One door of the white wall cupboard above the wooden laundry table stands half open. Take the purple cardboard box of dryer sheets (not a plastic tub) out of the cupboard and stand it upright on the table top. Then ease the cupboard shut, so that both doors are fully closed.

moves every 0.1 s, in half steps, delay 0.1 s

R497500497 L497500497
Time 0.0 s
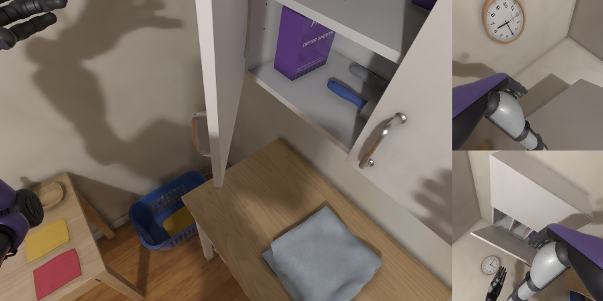C552 R533548215423489563563506578168t526482716i537682718m507683719r478684713l451681680e602651079 L416545361600495509509505401168t526518716i537318718m507317719r478316713l451319680e341671328

L506512504503500503500
L523536514508500508500
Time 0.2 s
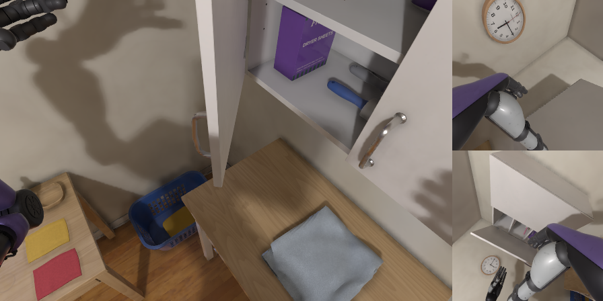C552 R533548215423489563563506578168t526482716i537682718m507683719r478684713l451681680e602651079 L416545361599495509509506401168t526518716i537318718m507317719r478316713l451319680e341672328

L543560525514498513500
L555576531518498516500
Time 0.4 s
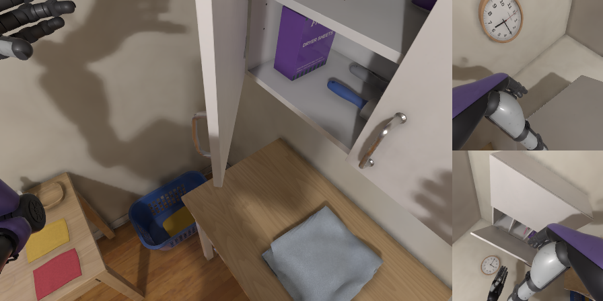C552 R533548215423489563563506578168t526482716i537682718m507683719r478684713l451681680e602651079 L420551364600499509509510401168t526519716i537318718m507317719r478316713l451319680e342675326

L559584531520498515500
L560588529520496515500
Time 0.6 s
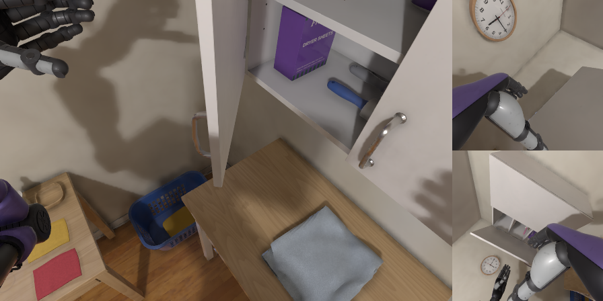C552 R534548215423489563563506578168t526482716i537682718m507683719r478684713l451681680e602651079 L427560367599506509508519402168t526519716i537318718m507317719r478316713l451319680e344682322

L559592527518494516500
L560592524518494516500
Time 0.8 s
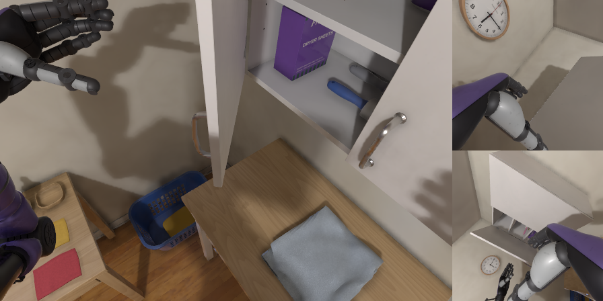C552 R533548215423489563562506578168t526482716i537682718m507683719r478684713l451681680e602651079 L434570371599512511508528404168t526519716i537318718m507317719r478316713l451319680e347690316

L562592523519494518500
L561592522519494518500
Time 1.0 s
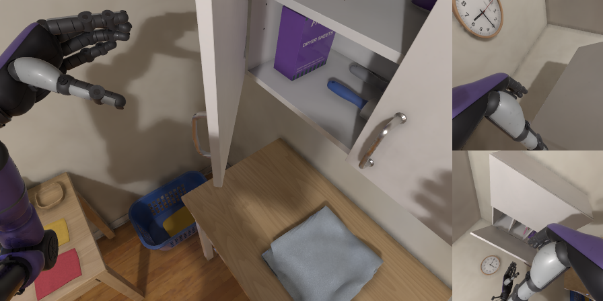C552 R533548215423489563563506578168t526482716i537682718m507683719r478684713l451681680e602651079 L441581374597518514507536407168t526519716i537318718m507317719r478316713l451319680e348697310

L560594518519494518500
L561596515519494518500e507542449
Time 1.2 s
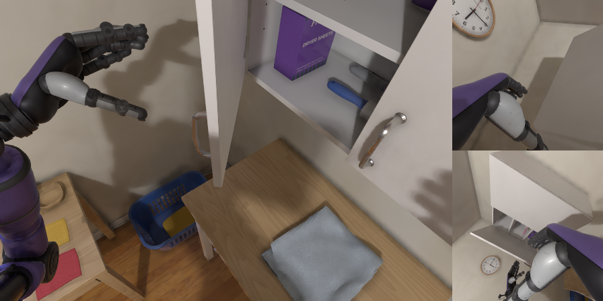C552 R534548215423489563563506578168t526482716i537682718m507683719r478684713l451681680e602651079 L448591377595524518506544410168t526519716i537318718m507317719r478316713l451319680e348703304

L561596511519492518500e509538450
L562596508519492518500
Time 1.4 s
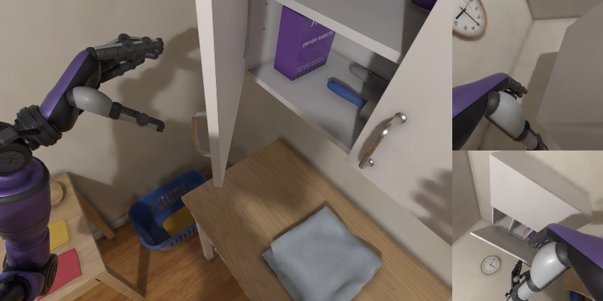C552 R533548215423489563562506578168t526482716i537682718m507683719r478684713l451681680e602651079 L455602379593530522504551414168t526519716i537318718m507317719r478316713l451319680e347707297

R497496497 L562596502519490520500
L562598497519490520500
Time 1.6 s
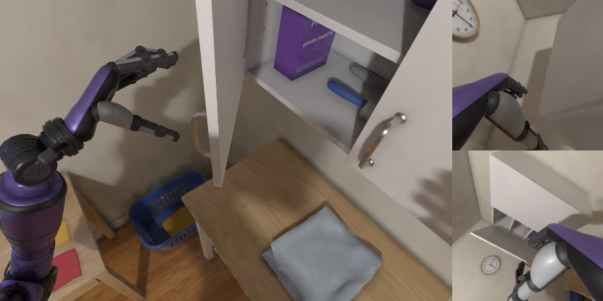C552 R533548215423489563563506578168t526482716i537682718m507683719r478684713l451681680e602651079 L462613381590534527502558419168t526519716i537318718m507317719r478316713l451319680e347711291

L564596492521490519500
L566596487522490521500
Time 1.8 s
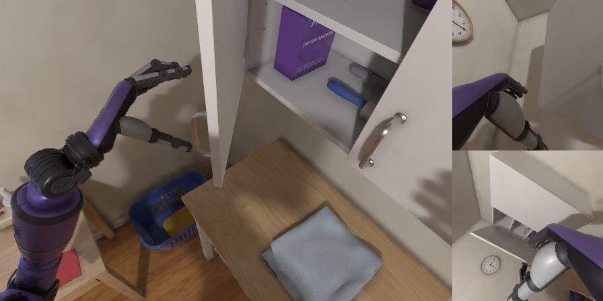C552 R533548215423489563562506578168t526482716i537682718m507683719r478684713l451681680e602651079 L469624381585539534501565424168t526519716i537318718m507317719r478316713l451319680e348716284

L567596480522490525500
R497498497 L570594475522490525500
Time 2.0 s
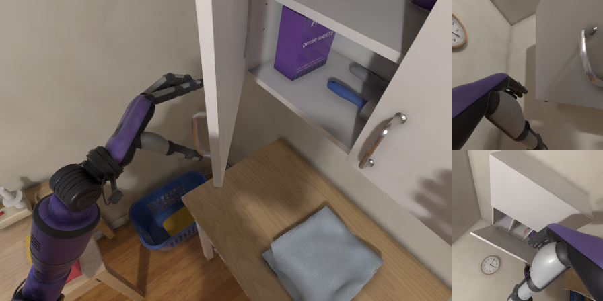C552 R533548215423489563562506578168t526482716i537682718m507683719r478684713l451681680e602651079 L476635380580542542498572431168t526519716i537318718m507317719r478316713l451319680e352720277

L572590469523490527500
L572586465523490527500
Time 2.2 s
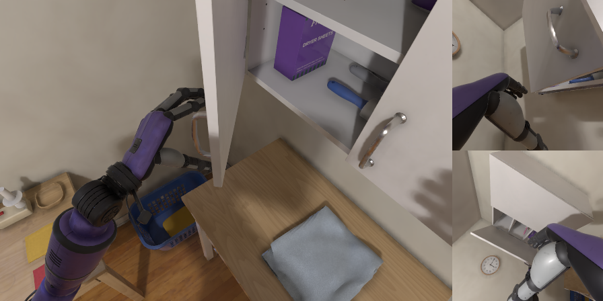C552 R533548215423489563562506578168t526482716i537682718m507683719r478684713l451681680e602651079 L484645378573546551494578438168t526519716i537318718m507317719r478316713l451319680e356725269

L573576462521488528500
L574564460521490528500e562514471
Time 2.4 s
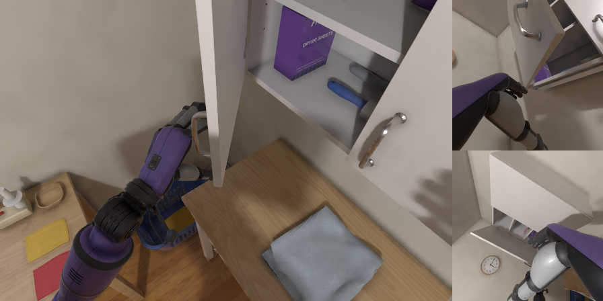C552 R533548215423489563562506578168t526482716i537682718m507683719r478684713l451681680e602651079 L491655375565548559489583445168t526519716i537318718m507317719r478316713l451319680e363729259

L571550459520490531500e532500513
L566540461517490530500e530496530
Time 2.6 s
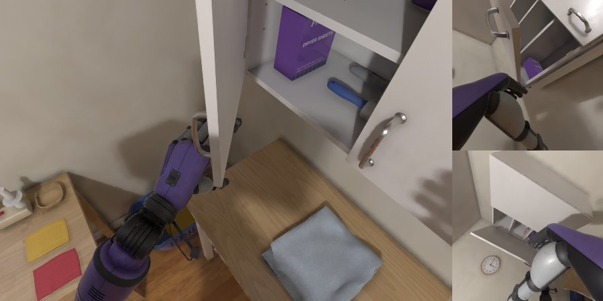C552 R534548215423489563562506578168t526482716i537682718m507683719r478684713l451681680e602651079 L499661371556548567483586452168t526519716i537318718m507317719r478316713l451319680e370732251

L565524464517492530500e539492544
L567514463518492532500e543490560
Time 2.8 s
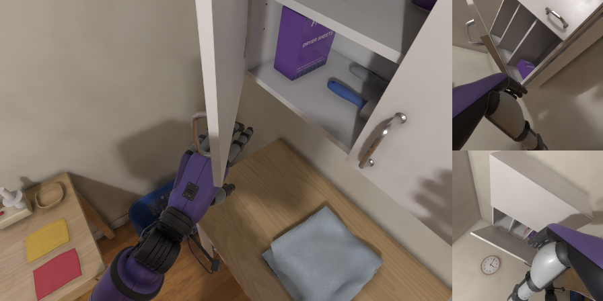C552 R533548215423489563562506578168t526482716i537682718m507683719r478684713l451681680e602651079 L505665367546548574476588458168t526519716i537318718m507317719r478316713l451319680e374732250

L564496462518492532500e548484577
L559484464515490530500e553478588
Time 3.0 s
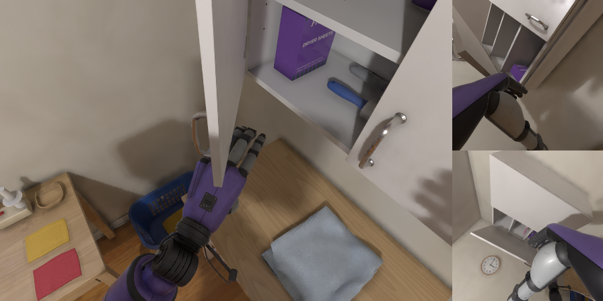C552 R533548215423489563563506578168t526482716i537682718m507683719r478684713l451681680e602651079 L512666363536547581468587463168t526519716i537318718m507317719r478316713l451319680e379732252

L547472473514492529500e563478575
L537466480513494525500e569482553
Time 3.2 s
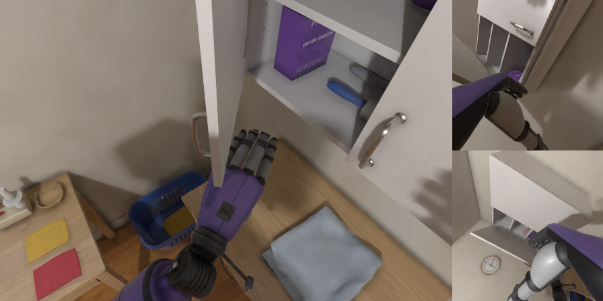C552 R533548215423489563563506578168t526482716i537682718m507683719r478684713l451681680e602651079 L518663360526544586461586468168t526519716i537318718m507317719r478316713l451319680e384731258

L532456482511494521500e570480553
L525440483511492521500e570470568
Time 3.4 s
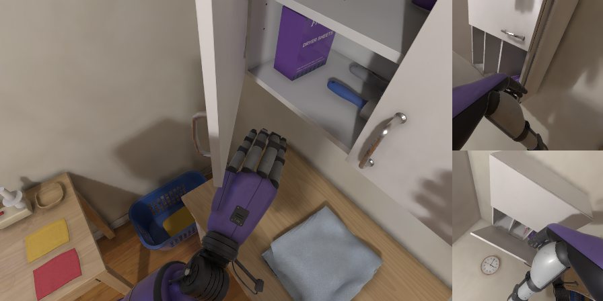C552 R533548215423489563563506578168t526482716i537682718m507683719r478684713l451681680e602651079 L522660358518541589454584471168t526519716i537318718m507317719r478316713l451319680e391729262

L521428489513490525500e570458587
L515418496513490525500e578454580
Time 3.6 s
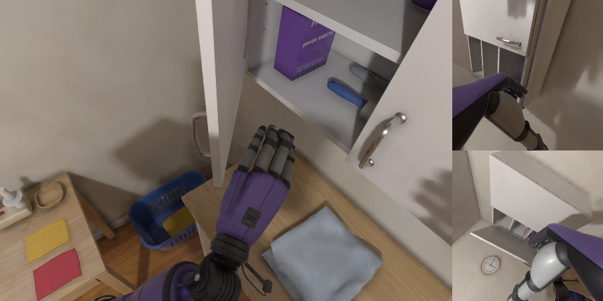C552 R534548215423489563563506578168t526482716i537682718m507683719r478684713l451681680e602651079 L524652356511537592449582473168t526519716i537318718m507317719r478316713l451319680e398727267

L512416503512490523500e582458560
L513418510510492519500e578458549
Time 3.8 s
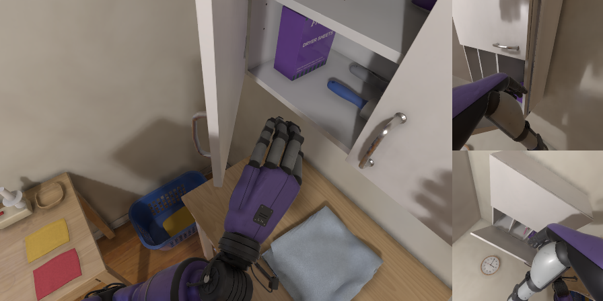C552 R533548215423489563563506578168t526482716i537682718m507683719r478684713l451681680e602651079 L525643357502532595442578475168t526519716i537318718m507317719r478316713l451319680e405722275

L512426517508492518500e570458546
L513434525508492518500
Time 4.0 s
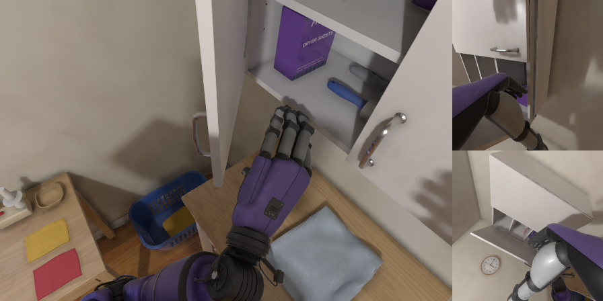C552 R534548215423489563563506578168t526482716i537682718m507683719r478684713l451681680e602651079 L526635358496528596437574476168t526519716i537318718m507317719r478316713l451319680e413718280

L520434537509494520500
L529426553509492527500
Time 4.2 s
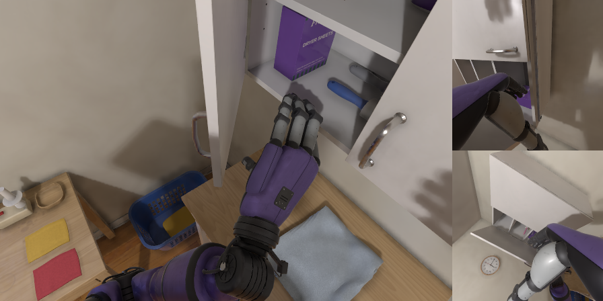C552 R533548215423489563563506578168t526482716i537682718m507683719r478684713l451681680e602651079 L527629360491526596433570475168t526519716i537318718m507317719r478316713l451319680e421714285

L535424568508492534500
L539432577504492535500e572424552
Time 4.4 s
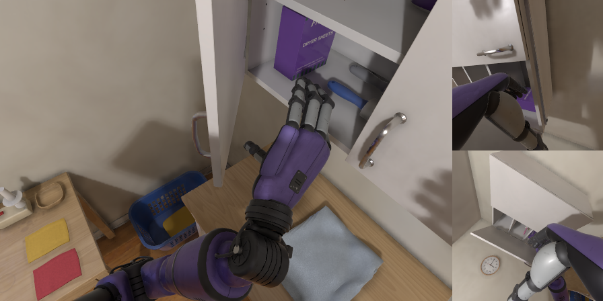C552 R533548215423489563563506578168t526482716i537682718m507683719r478684713l451681680e602651079 L531619368482520596425560473168t526519716i537318718m507317719r478316713l451319680e428707290

L541442580503496533500e560426548
L540450579503498533500
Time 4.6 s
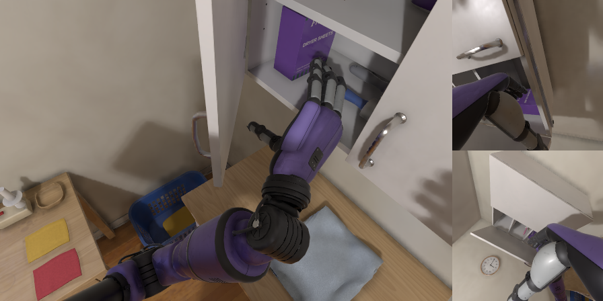C552 R534548215423489563563506578168t526482716i537682718m507683719r478684713l451681680e602651079 L536612377475517595418549470168t526519716i537318718m507317719r478316713l451319680e437698296

L534460570504500529500
L528472560501504522500
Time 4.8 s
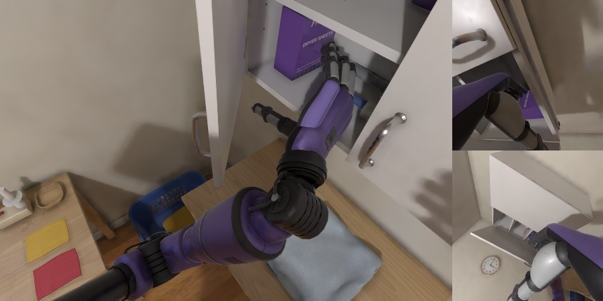C552 R533548215423489563563506578168t526482716i537682718m507683719r478684713l451681680e602651079 L540607385469512594413537467168t526519716i537318718m507317719r478316713l451319680e443690301

L517482539501506513500
L504490515
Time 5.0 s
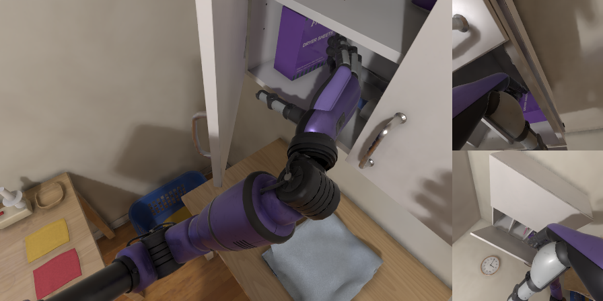C552 R534548215423489563563506578168t526482716i537682718m507683719r478684713l451681680e602651079 L543604392467510594411529466168t526519716i537318718m507317719r478316713l451319680e447683305

hold
hold
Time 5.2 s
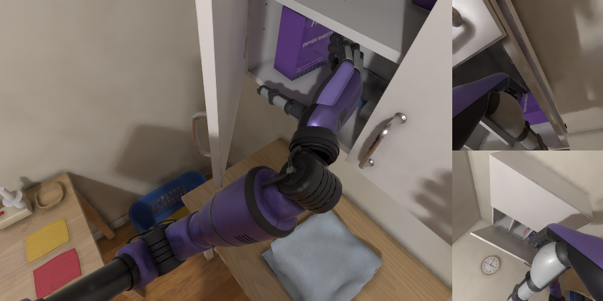C552 R533548215423489563563506578168t526482716i537682718m507683719r478684713l451681680e602651079 L544604393468510594410529467168t526519716i537318718m507317719r478316713l451319680e448681306

hold
hold
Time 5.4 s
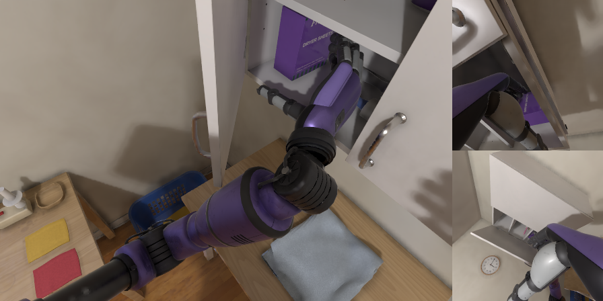C552 R533548215423489563562506578168t526482716i537682718m507683719r478684713l451681680e602651079 L544604392470509595410530468168t526519716i537318718m507317719r478316713l451319680e446682306

hold
L496498495
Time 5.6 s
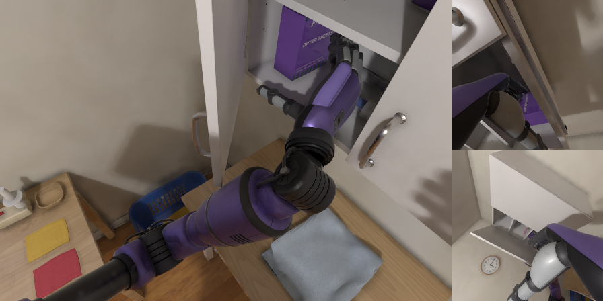C552 R534548215423489563563506578168t526482716i537682718m507683719r478684713l451681680e602651079 L544604393470509595410530469168t526519716i537318718m507317719r478316713l451319680e446683306

hold
hold
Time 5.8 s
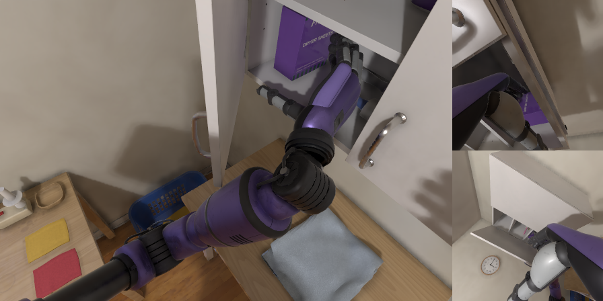C552 R533548215423489563562506578168t526482716i537682718m507683719r478684713l451681680e602651079 L544604392470509595410530469168t526519716i537318718m507317719r478316713l451319680e446683306

hold
hold
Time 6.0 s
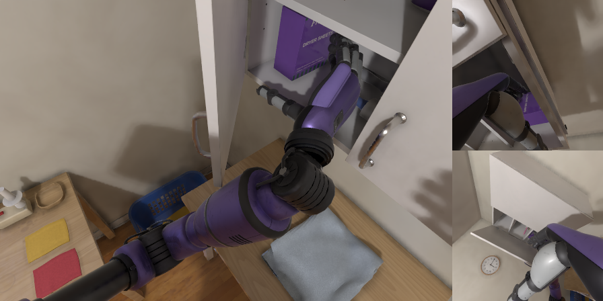C552 R533548215423489563563506578168t526482716i537682718m507683719r478684713l451681680e602651079 L544604392470509595410530469168t526519716i537318718m507317719r478316713l451319680e445683306

Le515498489
Le526508469
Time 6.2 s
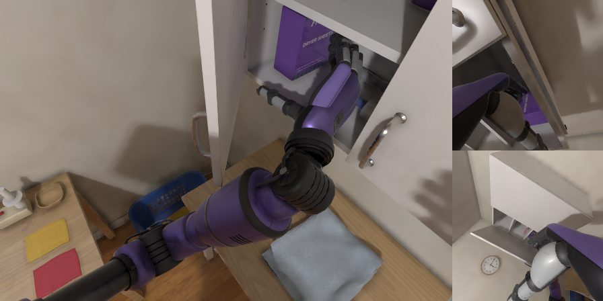C552 R533548215423489563563506578168t526482716i537682718m507683719r478684713l451681680e602651079 L544604392470509595410530469168t526519716i537318718m507317719r478316713l451319680e445683306

Le535516455
Le538516451
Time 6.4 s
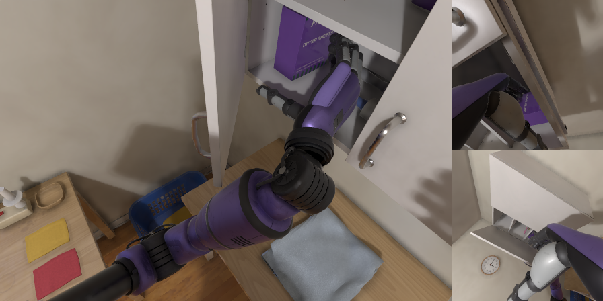C552 R533548215423489563562506578168t526482716i537682718m507683719r478684713l451681680e602651079 L544604393470510595410530469168t526519716i537318718m507317719r478316713l451319680e447684304

Le535514450
Le535512450
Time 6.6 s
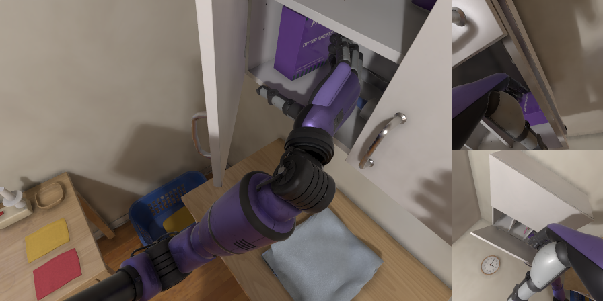C552 R533548215423489563562506578168t526482716i537682718m507683719r478684713l451681680e602651079 L544604393470510595410530469168t526519716i537318718m507317719r478316713l451319680e451687298

Le533510451
Le524506466
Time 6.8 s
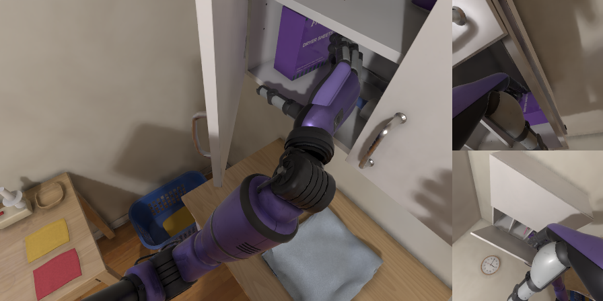C552 R533548215423489563562506578168t526482716i537682718m507683719r478684713l451681680e602651079 L544604393470510595410530469168t526519716i537318718m507317719r478316713l451319680e454688293

hold
hold
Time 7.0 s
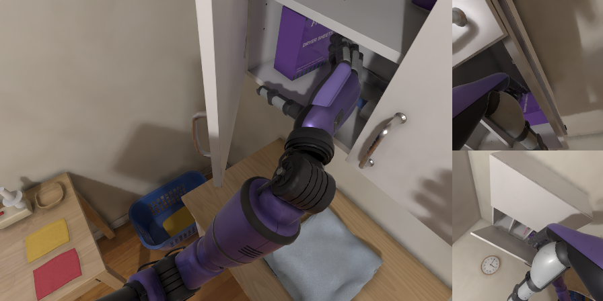C552 R534548215423489563562506578168t526482716i537682718m507683719r478684713l451681680e602651079 L544604392470510595410530469168t526519716i537318718m507317719r478316713l451319680e456690288

hold
L509490520500498511500e498464546
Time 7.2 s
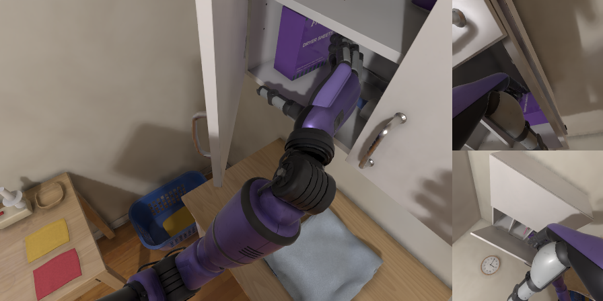C552 R533548215423489563562506578168t526482716i537682718m507683719r478684713l451681680e602651079 L544604392470509595410530469168t526519716i537318718m507317719r478316713l451319680e456690288

L523484543499498522500e491430591
L531480567498496527500e489404607
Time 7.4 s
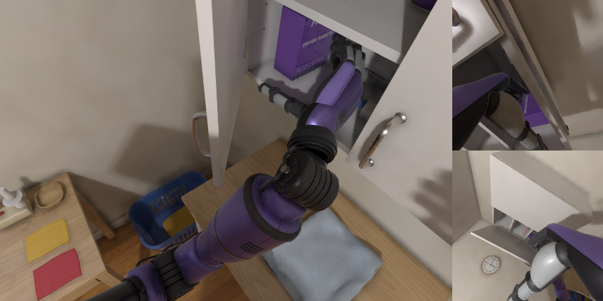C552 R533548214423489563563506578168t526481716i537682718m507683719r478684713l451681680e602651079 L546603395469507595409525468168t526519716i537318718m507317719r478316713l451319680e455688292

L534484575497498528500e502406582
L531486567495500524500
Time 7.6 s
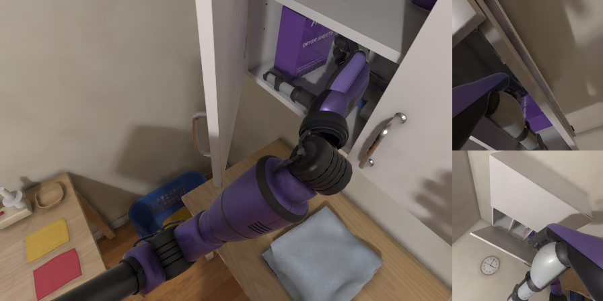C552 R534548215423489563563506578168t526482716i537682718m507683719r478684713l451681680e602651079 L550601403465503594408514465168t526519716i537318718m507317719r478316713l451319680e454679303

L529490553497502519500
L518492542499504513500
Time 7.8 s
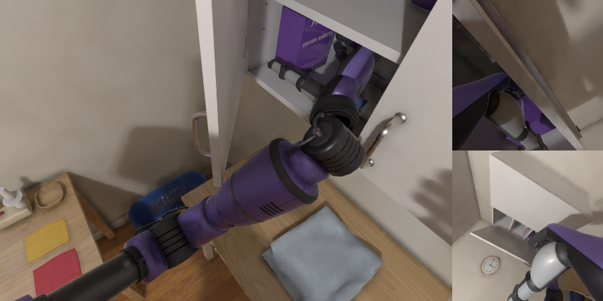C552 R533548215423489563563506578168t526482716i537682718m507683719r478684713l451681680e602651079 L553600410462502592408505462168t526519716i537318718m507317719r478316713l451319680e456670308

L504496540499504509500
L487498536
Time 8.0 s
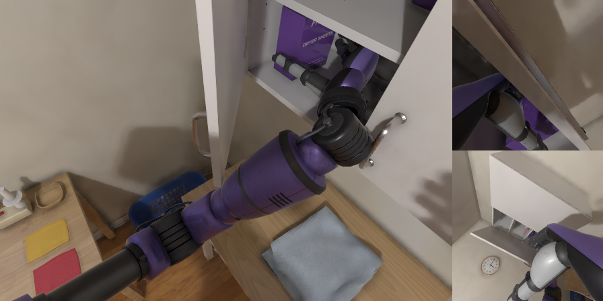C552 R534548215423489563563506578168t526481716i537682718m507683719r478684713l451681680e602651079 L555600413461500592408501461168t526519716i537318718m507317719r478316713l451319680e459665309

L477498527
L481498512
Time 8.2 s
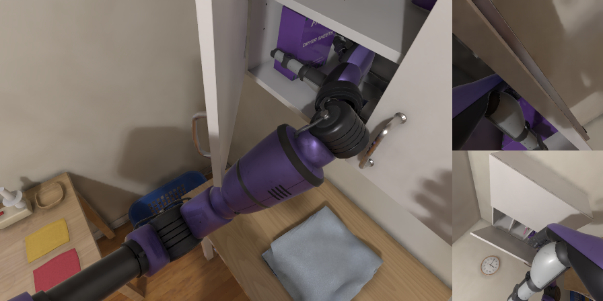C552 R534548215423489563563506578168t526482716i537682718m507683719r478684713l451681680e602651079 L554600418461500592408499461168t526519716i537318718m507317719r478316713l451319680e458664311

hold
L499496498
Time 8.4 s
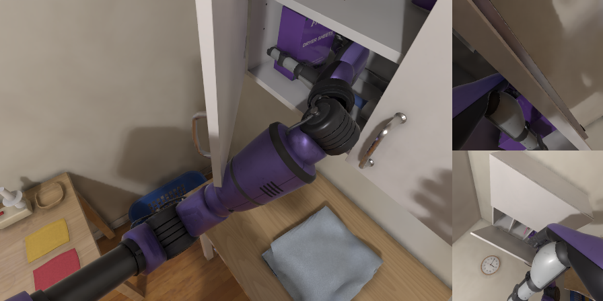C552 R533548215423489563562506578168t526482716i537682718m507683719r478684713l451681680e602651079 L553600419463500593407500463168t526519716i537317718m507317719r478316713l451319680e456665312

hold
hold
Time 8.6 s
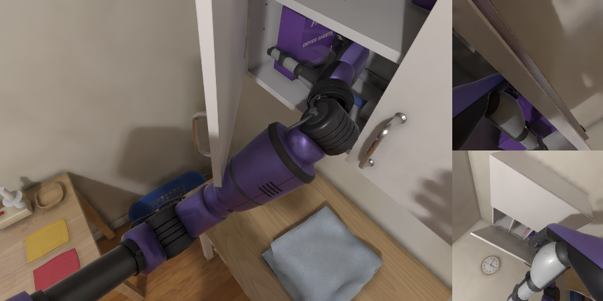C552 R534548215423489563563506578168t526482716i537682718m507683719r478684713l451681680e602651079 L553600419463500593407500463168t526519716i537317718m507317719r478316713l451319680e455665312

hold
L495496498
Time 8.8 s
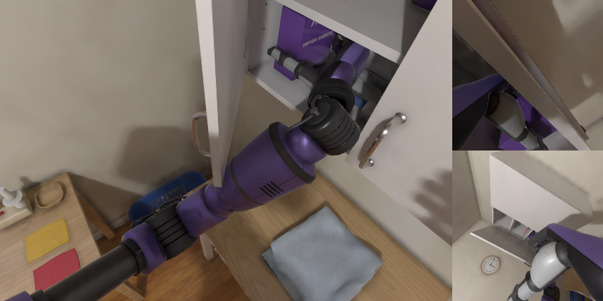C552 R534548215423489563562506578168t526482716i537682718m507683719r478684713l451681680e602651079 L553600419463500593407500463168t526519716i537317718m507317719r478316713l451319680e456665312

L494494496
hold
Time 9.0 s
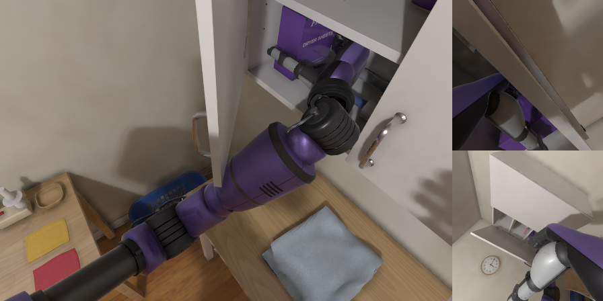C552 R533548215423489563563506578168t526482716i537682718m507683719r478684713l451681680e602651079 L553600419463500593407500463168t526519716i537317718m507317719r478316713l451319680e455665312

hold
hold
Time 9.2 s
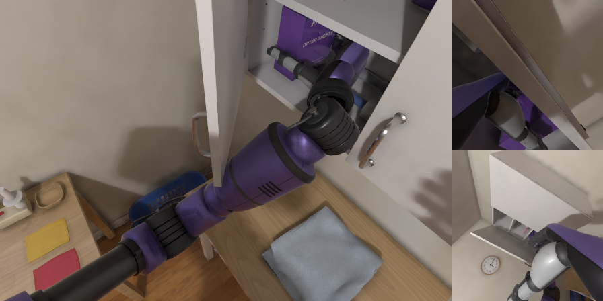C552 R533548215423489563562506578168t526482716i537682718m507683719r478684713l451681680e602651079 L553599419463500593407500463168t526519716i537317718m507317719r478316713l451319680e455665312

hold
L497496499
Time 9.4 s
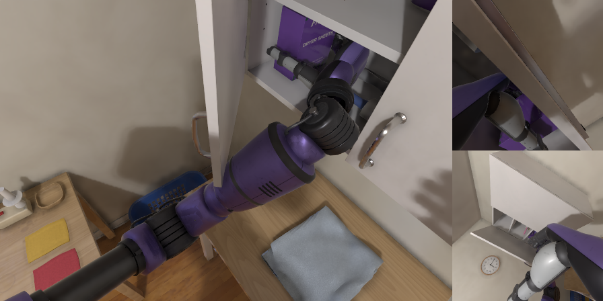C552 R533548215423489563563506578168t526482716i537682718m507683719r478684713l451681680e602651079 L553599419463500593407500463168t526519716i537317718m507317719r478316713l451319680e455665312

R495502498
R495510498e497520499 Le517490499
